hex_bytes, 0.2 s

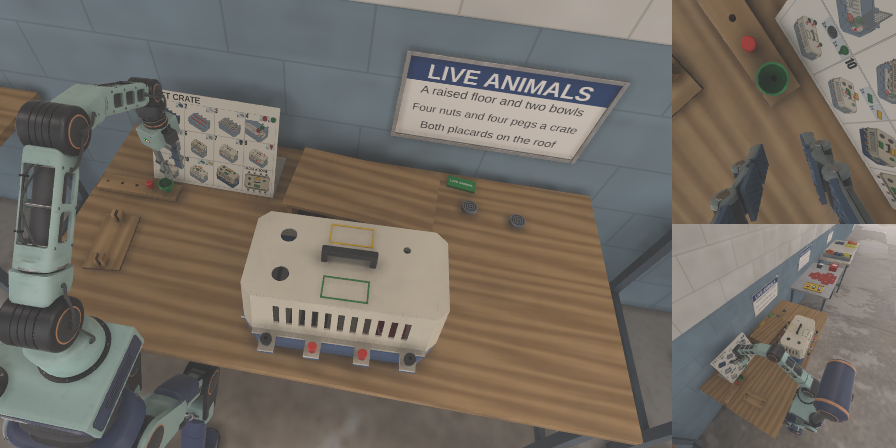R -438 1018 924, 1 100 1, 47 -2 88, 37. Base. Camera 1192, 4 81 58, 100 -5 0

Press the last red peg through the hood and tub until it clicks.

A5F7BA889818814774BA8800800800
